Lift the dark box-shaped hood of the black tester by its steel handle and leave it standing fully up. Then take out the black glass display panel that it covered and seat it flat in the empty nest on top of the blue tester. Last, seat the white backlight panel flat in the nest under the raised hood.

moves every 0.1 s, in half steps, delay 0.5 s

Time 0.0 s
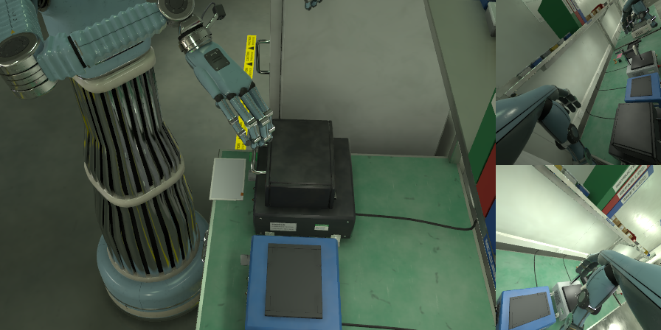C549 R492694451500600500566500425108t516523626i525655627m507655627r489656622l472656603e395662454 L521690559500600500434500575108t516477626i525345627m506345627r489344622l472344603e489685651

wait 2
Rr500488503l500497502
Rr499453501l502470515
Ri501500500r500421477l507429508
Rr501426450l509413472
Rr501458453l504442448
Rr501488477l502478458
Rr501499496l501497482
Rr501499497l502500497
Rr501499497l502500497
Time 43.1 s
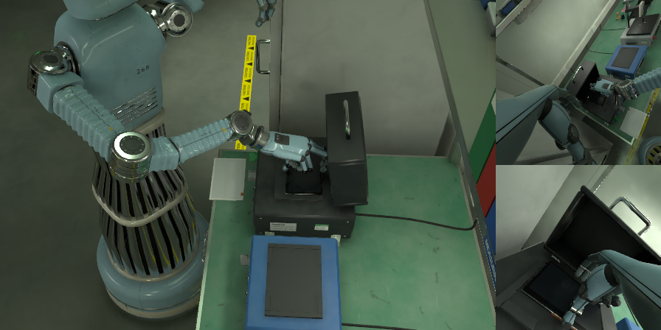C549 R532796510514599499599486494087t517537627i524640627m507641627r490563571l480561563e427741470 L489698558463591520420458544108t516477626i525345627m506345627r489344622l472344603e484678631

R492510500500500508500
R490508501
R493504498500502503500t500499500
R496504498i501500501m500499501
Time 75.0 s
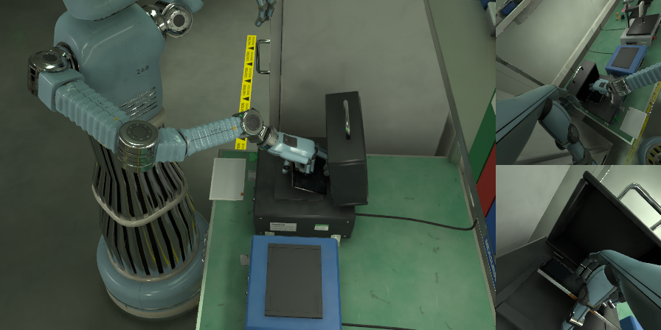C549 R533798510501600500600499494096t515532629i526644625m507644625r491564558l478563551e431736473 L489698559463591520420458544108t516477626i525345627m506345627r489344622l472344603e484678631

R497516500501500510500
R497516500501502510500
Rt500502501
R494516500500500508500
hold
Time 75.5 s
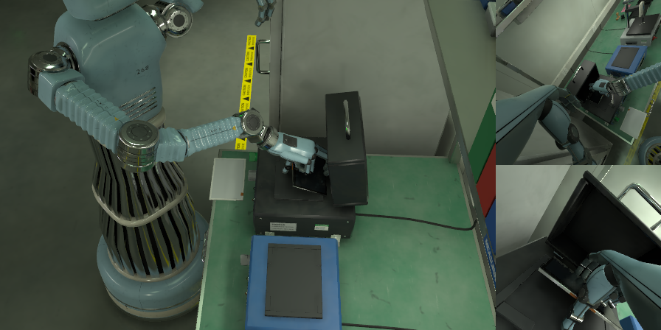C549 R533798510501600500600499494096t515532628i526644625m507645625r491564558l478563551e431735474 L489698559463591520420458544108t516477626i525345627m506345627r489344622l472344603e484678631

hold
Rt501503499i500491502m500497503r500499513l502498511
R497516500t501509498
Rt501500499l501499509
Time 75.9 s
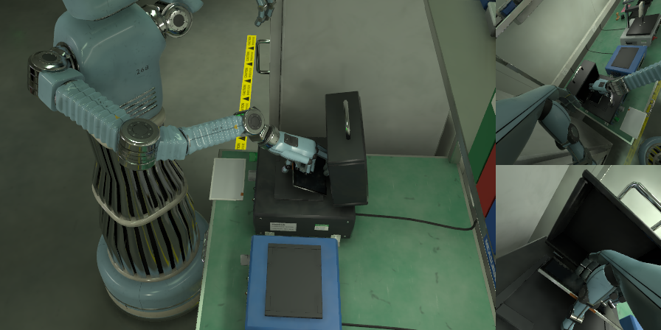C549 R533798510499600500600501493095t515532629i526644625m507644625r491564558l478563551e432735474 L489698559463591520420458544108t516477626i525345627m506345627r489344622l472344603e484678631

Rt501499500i499496502m500497502
Rt500504502i499491502m500492501r500500499l500500499
Rt500510502i499489502m500491501r500499496l501500496
Rt500514502i499487502m500489501
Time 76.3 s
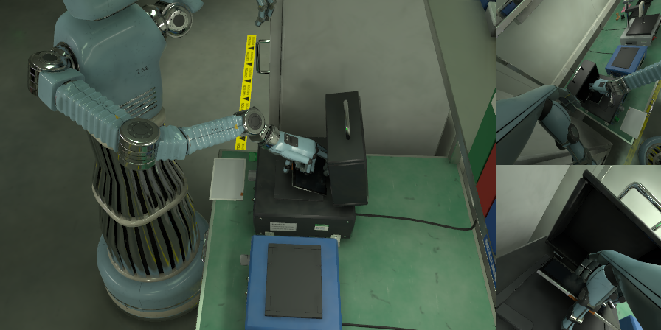C549 R533798510499600500600501494094t515533629i526643626m507645625r491563565l480561557e432734474 L489698559463591520420458544108t516477626i525345627m506345627r489344622l472344603e484678631

Rr500500496l501500496
Rm500488502r500500496l501500497
Rr499500496l501500497
Rr499500496l500500497
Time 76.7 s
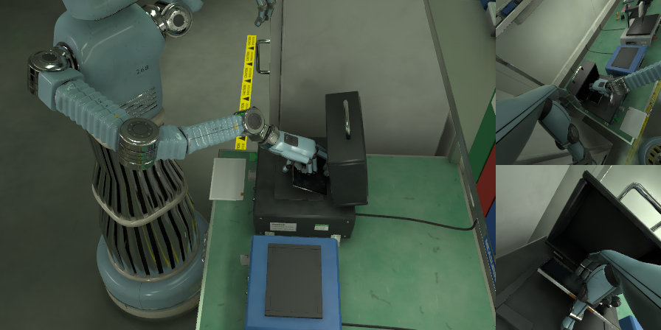C549 R533798510499600500600501494096t516532628i526643626m507645626r491563571l479560562e432734474 L489698559463591520420458544108t516477626i525345627m506345627r489344622l472344603e484678631

R497514500501500504500
R496508498500500500500r500500496l500500497
R496502498500500497500
R496496498500500497500m500487501r500501497l500501497
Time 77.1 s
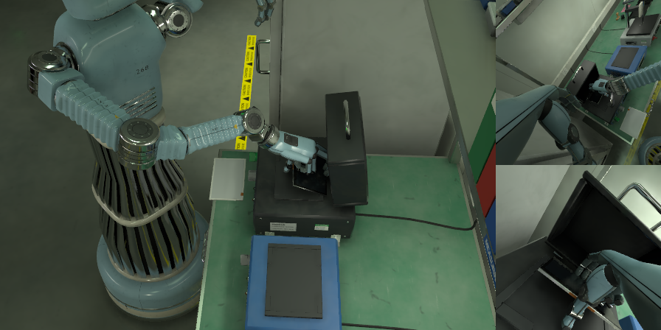C549 R533798510499600500600501494092t516535629i526643626m507645626r491562566l480560557e432734474 L489698559463591520420458544108t516477626i525345627m506345627r489344622l472344603e484678631

R494490500
R496488501500500500500e500486497
R499486501r499502499l500501499
R497486500
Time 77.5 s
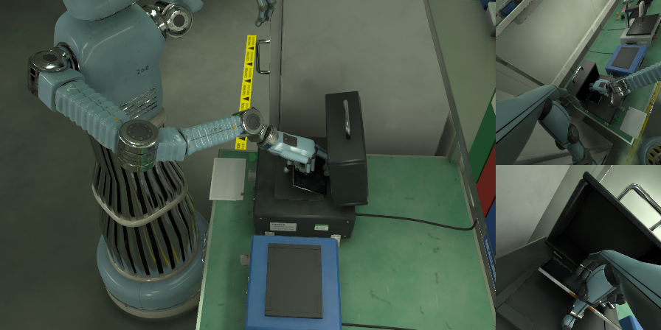C549 R533798510501600500600499494092t516536629i526644626m507646627r491562562l479561554e431735473 L489698558463591520420458544108t516477626i525345627m506345627r489344622l472344603e484678631

R497490500
hold
hold
hold
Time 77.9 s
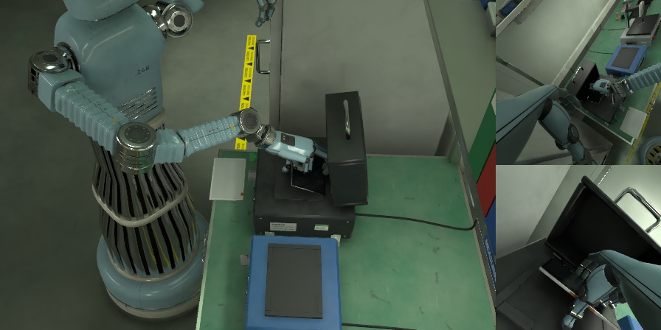C549 R532797510503600499600497494092t516536629i526644626m507645627r491563559l478562551e430735472 L489698558463591520420458544108t516477626i525345627m506345627r489344622l472344603e484678631

R479484490
R462472475501500501500
R467476451
R480490433
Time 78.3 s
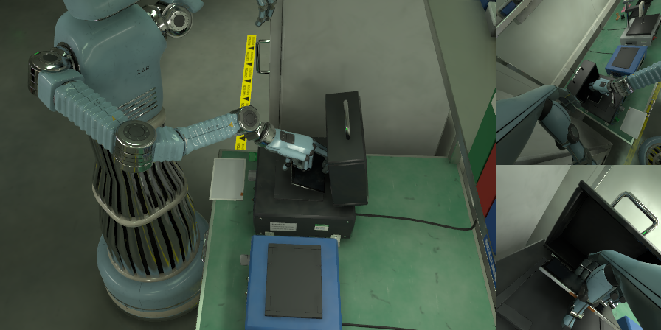C549 R532795510503600499600497494092t516536629i526644626m507645627r490564558l478562551e430733472 L489698558463591520421458544108t516477626i525345627m506345627r489344622l472344603e484678631

R489496425e467482471
R490498421e471480475
R490496421
R492496422
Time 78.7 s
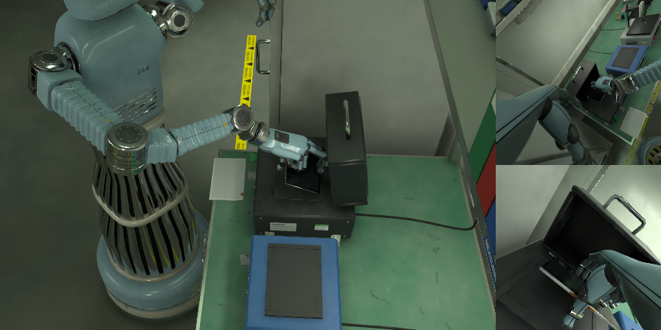C549 R527791506503600500600497494092t516536629i526644626m507645627r490564558l478562551e427732468 L489698558463591520421458544108t516477626i525345627m506345627r489344622l472344603e484678631

R492498422
R492498422
R492496422
R492498422
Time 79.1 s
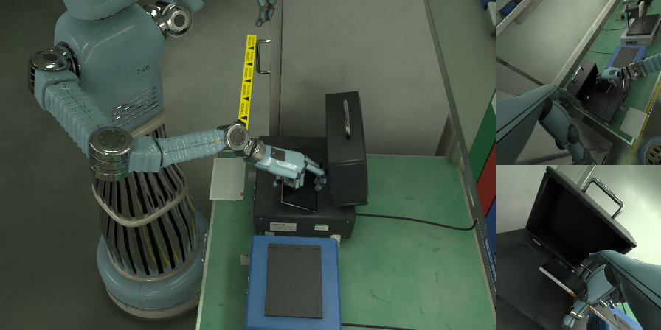C549 R524791489502600500600498494092t516536629i526644626m507645627r490564558l478563551e419728461 L489698558463591520421458544108t516477626i525345627m506345627r489344622l472344603e484678631

R490498423e487488493
R492498422
R492496422
R490498423
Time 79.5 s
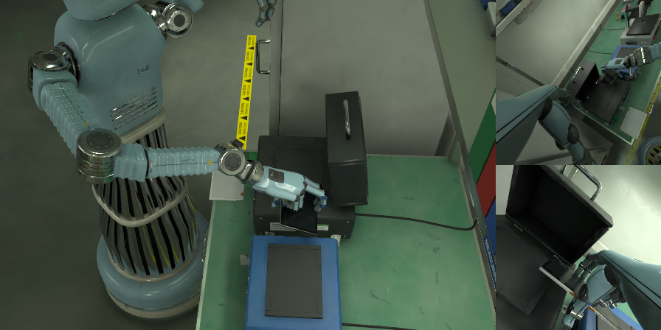C549 R523790471502600500600498494092t516536629i526644626m507645627r490564558l478563551e414725457 L489698558463591520420458544108t516477626i525345627m506345627r489344622l472344603e484678631

R492498422497502500500t499510502m500488500l501500500
R492498422
R493498423
R493500429
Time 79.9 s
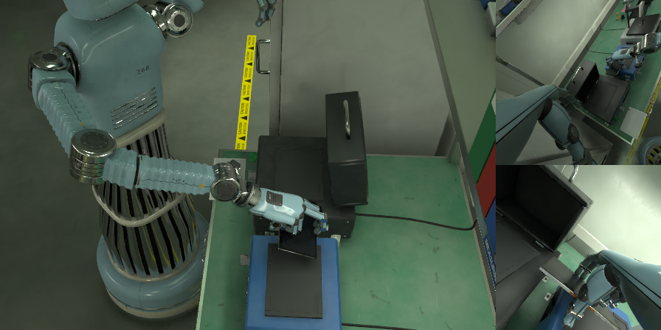C549 R521790454502600500600498494092t516536629i526644626m507645627r490564558l478563551e411724456 L489698558463591520420458544108t516477626i525345627m506345627r489344622l472344603e484678631

R494510445
R495520466
R499514484499500499500
hold
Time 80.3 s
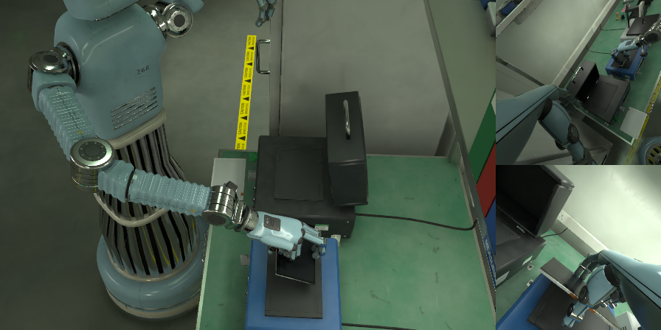C549 R520790436502600500600498493087t515538630i526641627m507643628r490564558l478563551e410730455 L489698558463591520420458544108t516477626i525345627m506345627r489344622l472344603e484678631

hold
hold
R499498499
R500500500
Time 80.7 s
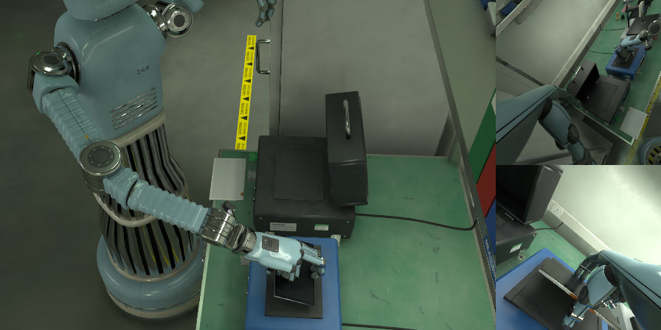C549 R518793426502600500600498493087t514539630i526641627m507643628r490564558l478563551e414736458 L489698558463591520420458544108t516477626i525345627m506345627r489344622l472344603e484678631

R501508501
R506514503501498501500
R504514502
R503512503
R500508500
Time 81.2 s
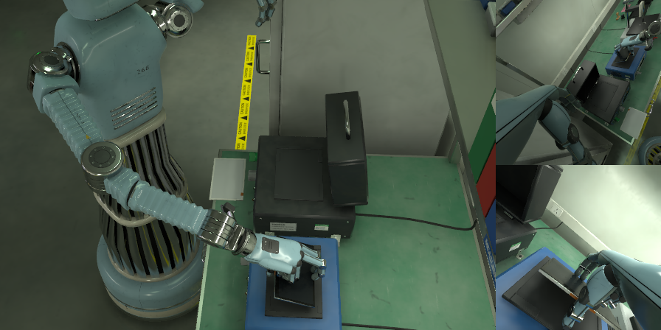C549 R519793426503600499600497493087t514538630i526641627m507643628r490564558l478563551e414737459 L489698558463591520420458544108t516477626i525345627m506345627r489344622l472344603e484678631

R500506500
R500504500
hold
Rt502508501i500488502
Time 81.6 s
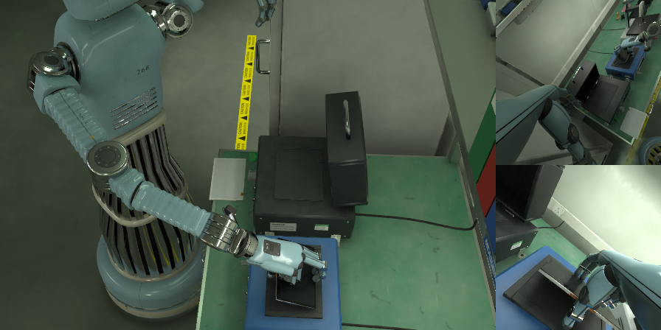C549 R519796426502600500600498494087t514538630i526641627m507643628r490564558l478563551e417739461 L489698558463591520420458544108t516477626i525345627m506345627r489344622l472344603e484678631

hold
Rt501506500i500491501m500493499
R500500500t499502500i500497500m500498500
R501500501499500499500t499500500i500501500m500501500
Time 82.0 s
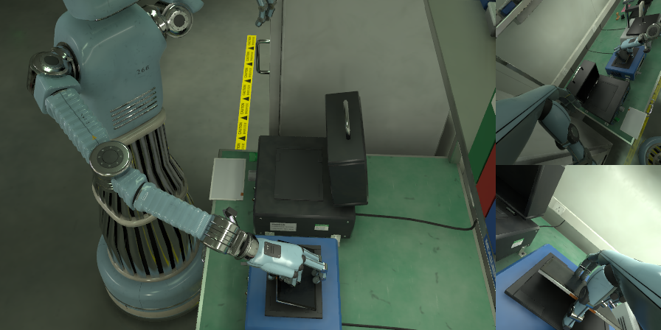C549 R520798426502600500600498494087t515538630i526641627m507643627r490564558l478563551e418740462 L489698558463591520420458544108t516477626i525345627m506345627r489344622l472344603e484678631

R501498501499500493500t499500500
R500494500500500489500
R499492499500500483500
R499490501498500477500
R499490501496500473500t500501499
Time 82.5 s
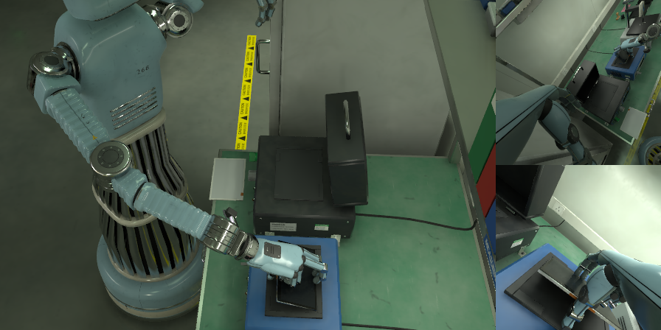C549 R520798426502600500600498494090t515537630i526643627m507645627r490564558l478563551e418740462 L489698558463591520420458544108t516477626i525345627m506345627r489344622l472344603e484678631

R499488501499500473500t500500499r501500500l499500500
R499490501501500475500t500499499
R499494501499500479500t500498499
R500498500t500497499
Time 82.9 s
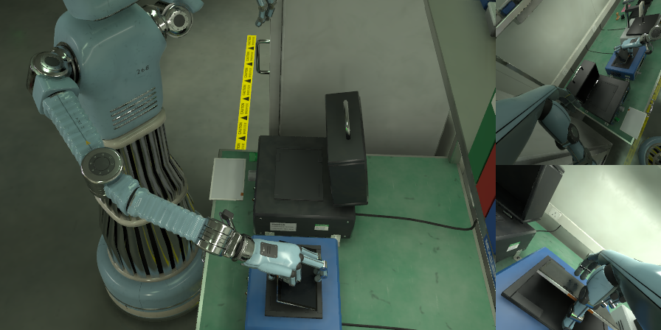C549 R520796426513599499599487494091t514535629i526642627m507644627r490564558l478563551e413742460 L489698558463591520421458544108t516477626i525345627m506345627r489344622l472344603e484678631

hold
Rt500500499
Rt500502500r499500500l501500500
R499500501501498499500t500502500
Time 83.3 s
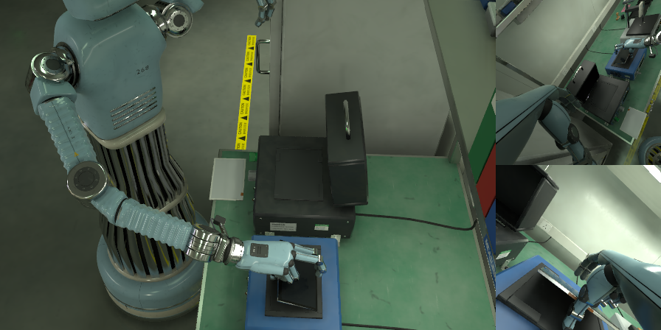C549 R521794426533594497594467494093t514533628i526642627m507644627r491564558l477562551e403752457 L489698558463591520421458544108t516477626i525345627m506345627r489344622l472344603e484678631

R499498501500498494500t500503501
R497498503499500490500
R496496501500500489500t500503501
R494496500500500489500
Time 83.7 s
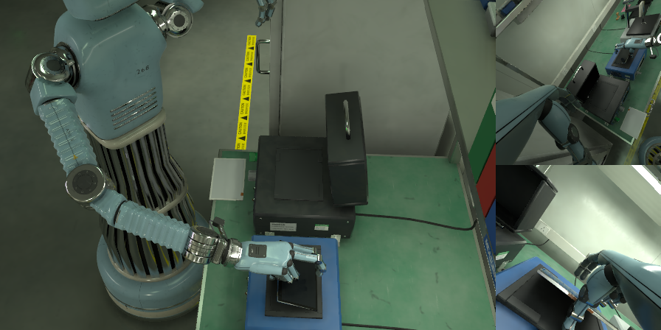C549 R521793426534594497594466494096t514531626i526642627m507644627r491564558l477563551e404752457 L489698558463591520420458544108t516477626i525345627m506345627r489344622l472344603e484678631

R494496500499500490500
R494498500500500492500
R494498500499500493500t500498500r501500500
R496498501499502496500t500501500
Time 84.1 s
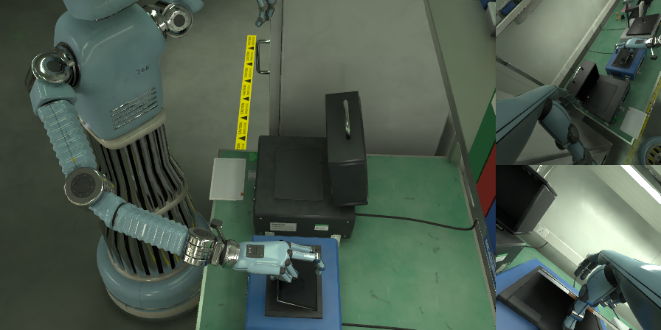C549 R520793426540592498591460495093t514533627i526642627m507644627r490564558l477563551e402756458 L489698558463591520420458544108t516477626i525345627m506345627r489344622l472344603e484678631

R496498501500502497500l499500500
Rt500501500
R497498500t500502500
Rt500498500l501500500
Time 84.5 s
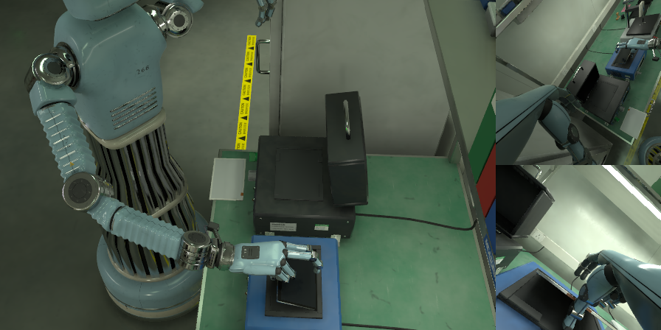C549 R520792426546589497589454495093t514534628i526642627m507644627r491564558l477563551e400761460 L489698558463591520420458544108t516477626i525345627m506345627r489344622l472344603e484678631

R496500501t500501500r499500500l502500500e494494494
R496500501t500498500
R494498500t500501500
R493500501t501503502i500503500r499500502l501500502
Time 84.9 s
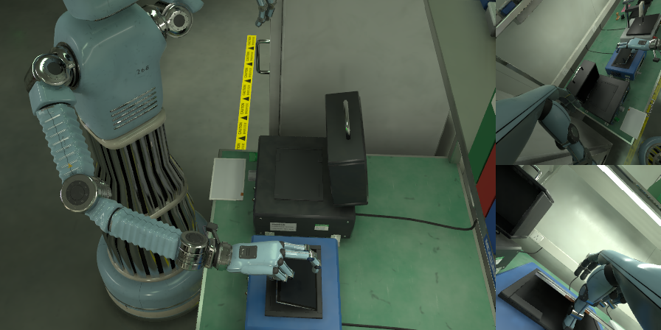C549 R519792426547588497588453495092t514534628i526642627m507644627r491564558l476562551e398761459 L489698558463591520420458544108t516477626i525345627m506345627r489344622l472344603e484678631

Rt502502500r500499508l502497505
Rt502500499r500499508l502497506
Rl501499506
R500498500t501499499m500501500r500500503l500501504
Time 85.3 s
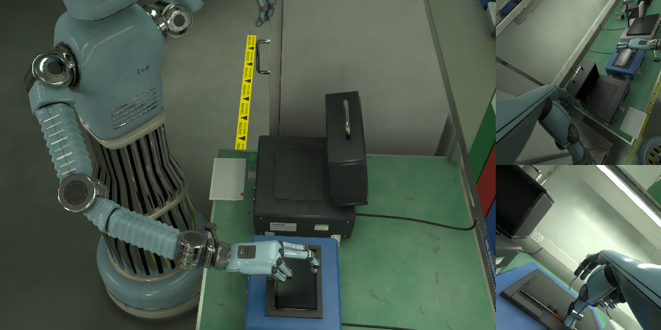C549 R518792426547588497588453495093t514533627i526642627m507644627r491564558l478563551e397761458 L489698558463591520420458544108t516477626i525345627m506345627r489344622l472344603e484678631

Rr500500503l500501504
Rr500500503e503510506
Rt500499500r500500503l501500502e505522514
Rr500500503e508526517
